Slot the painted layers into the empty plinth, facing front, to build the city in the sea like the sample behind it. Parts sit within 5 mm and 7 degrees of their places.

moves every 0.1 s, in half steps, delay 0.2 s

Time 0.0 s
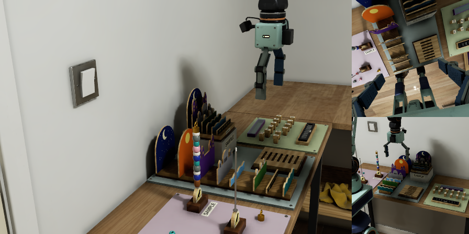C519 R559579530500600500549500587138e614463479

hold
R492504501500500502500
R482508504503498506500
R460518506507496511500
R436528506510496517500
R418532504510494519500
R408532501510494517500
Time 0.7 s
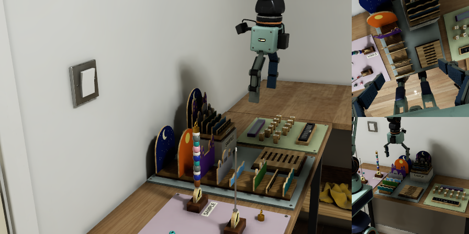C519 R551583531492600504547500588138e611464480

R404532501507496513500
R402534503505498512500
R406538507503498510500
R409540513503498506500
R412542521502500504500
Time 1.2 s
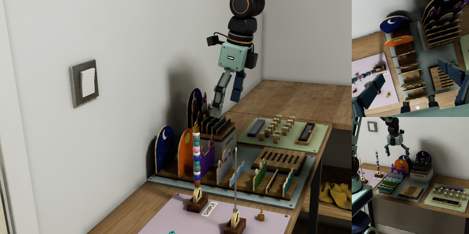C519 R528591531481598509544500590138e600469485

R412546524502500504500
R416548528
R418550530
R426548529
R438542526
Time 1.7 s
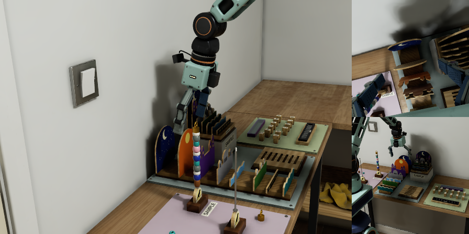C519 R502605538480597510543500590138e577487494

R456532520
R473522513
R487512507
hold
hold
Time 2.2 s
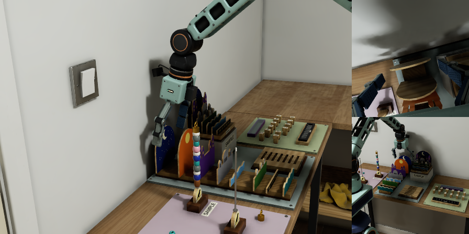C519 R491613543479597510543500590138e569498498

R500502500
R496518502
R492534505
R490544505
R492544505
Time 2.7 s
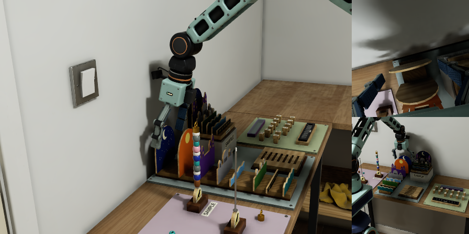C519 R490616543479597510543500590138e567500499

R494538505
R496530502
R498522500
R498510500
hold
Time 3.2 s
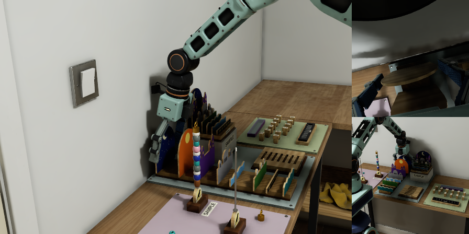C519 R488626544479597510543500590138e564507501

hold
R500500500500500500473
hold
hold
hold
hold
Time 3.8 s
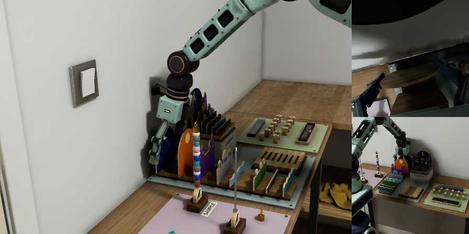C519 R488626544479597510543500590122e564507501

hold
R500500500500500500491
R500490500
R500476502
R500462502
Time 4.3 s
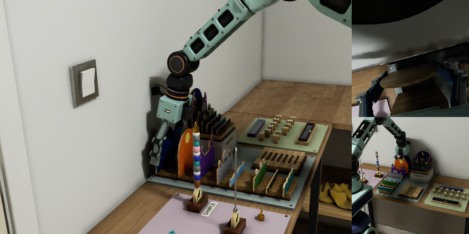C519 R488626544479597510543500590119e564507501

R502452500
R506432497
R514414497
R530404495
R546404494
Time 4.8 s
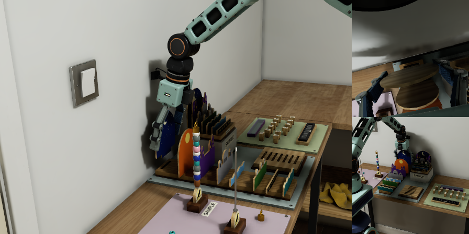C519 R489610544479597510543500590119e569497498

R562416492
R576434493
R586460498
R591484505
R595510511
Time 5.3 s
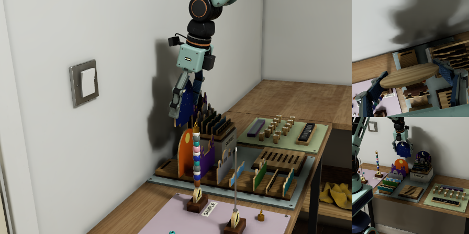C519 R507590542478597511543500590119e586479493

R596530515
R596546519
R592554521
R589560524
R585562526
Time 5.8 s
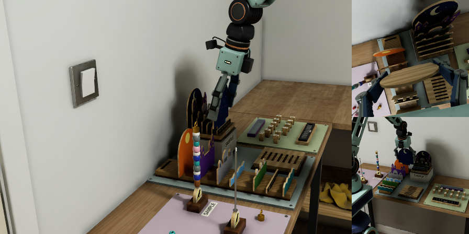C519 R534598547478597510543500590119e598473495

R585564526
R583562524
R574558521
R562552518
R542536514
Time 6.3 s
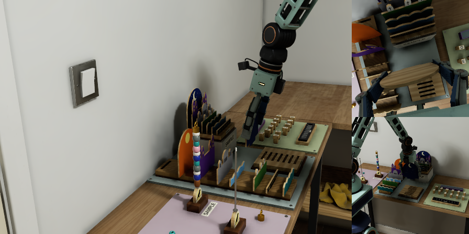C519 R556615553479597510543500590119e605477508

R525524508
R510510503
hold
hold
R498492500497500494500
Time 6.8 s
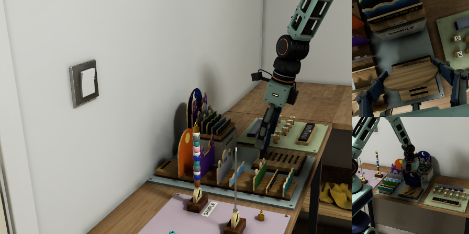C519 R562621555479597510543500590119e607479513

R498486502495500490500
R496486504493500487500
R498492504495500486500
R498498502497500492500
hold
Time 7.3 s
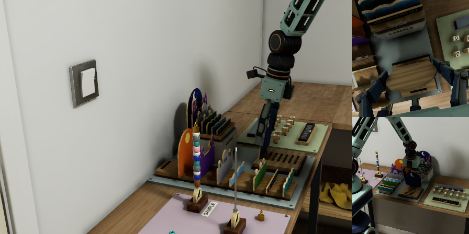C519 R562618556487599506543500590119e602479510

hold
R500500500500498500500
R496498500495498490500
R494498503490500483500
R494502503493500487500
